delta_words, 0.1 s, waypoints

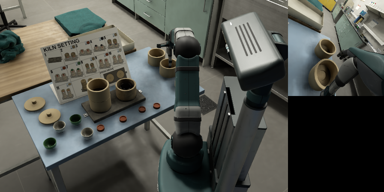R 143 899 1336, 0 100 0, 1 0 100, 96, tips 15 -19 119, 22 113 120, 5 113 121. Base. Camera 1006, 0 66 75, 100 0 0

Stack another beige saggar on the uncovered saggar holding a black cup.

R down 35 ccw 1t500500500i500500500m500500500 B500500500
